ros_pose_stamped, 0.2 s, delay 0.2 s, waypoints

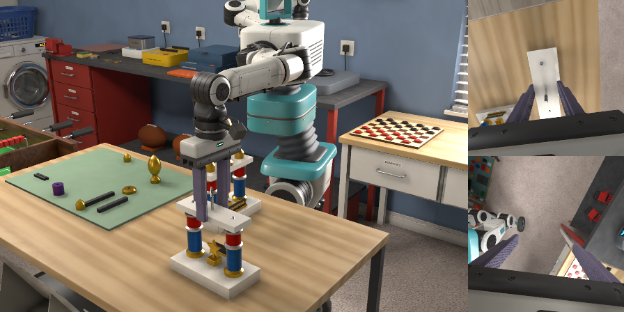R 138 -506 1093, 0 0 -100, 0 -100 0, 128. L -68 772 1016, 1 1 -100, 31 95 1, 52. Base. Camera -508 1646 1506, 38 -85 -35, -92 -40 -1
right_pose: {position: {x: 0.1382, y: -0.5061, z: 1.0934}, orientation: {x: 1.000, y: 0.000, z: 0.000, w: 0.000}}
right_gripper: {position: 0.1280}
left_pose: {position: {x: -0.0681, y: 0.7724, z: 1.0158}, orientation: {x: 0.159, y: 0.987, z: 0.003, w: 0.003}}
left_gripper: {position: 0.0516}
base: {forward: 0.0000, left: 0.0000, turn_left: 0.000}

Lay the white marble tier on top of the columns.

right_pose: {position: {x: 0.1380, y: -0.5063, z: 1.0930}, orientation: {x: 1.000, y: 0.000, z: 0.000, w: 0.000}}
left_pose: {position: {x: -0.0679, y: 0.7724, z: 1.0103}, orientation: {x: 0.159, y: 0.987, z: 0.002, w: 0.000}}
left_gripper: {position: 0.0675}
base: {forward: 0.0003, left: 0.0000, turn_left: 0.000}
